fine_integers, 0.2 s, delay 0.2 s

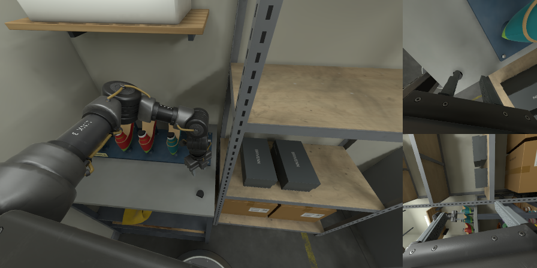R 75 -216 -25, 99 9 10, 11 -11 -99, 110. L 481 116 113, 0 0 -100, 77 -64 0, 46. Base. Camera 128 18 745, 67 16 -73, 23 -97 0
7533,-21561,-2543,-12540,10066,-12783,11000,48091,11620,11284,28408,13389,-30,4599,0,0,0

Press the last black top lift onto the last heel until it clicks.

7513,-21514,-2562,-12534,10063,-12789,11000,42041,9214,5476,24284,19882,35,4599,-6,0,1
